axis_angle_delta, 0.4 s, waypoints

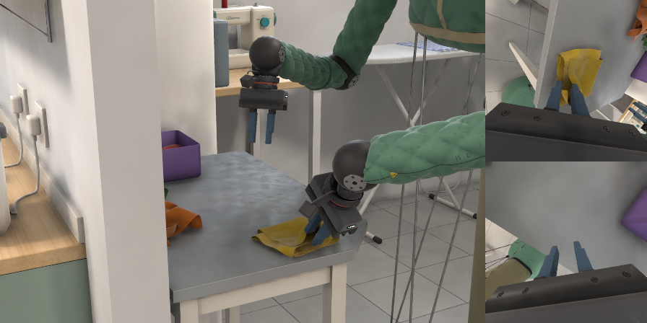R 536 -140 107, 16 22 -96, 82 -57 0, 30. L 564 298 35, 14 -57 -81, 20 -78 59, 18. Base. Camera 1019 1442 560, -25 -92 -30, -96 27 -2

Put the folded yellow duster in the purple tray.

right position: 0.0 -0.1 0.0
left position: -0.3 1.1 1.4; rotation: 0.97 0.14 -0.20 2.7; gripper: 2.3
base: 0.0 0.0 0.0
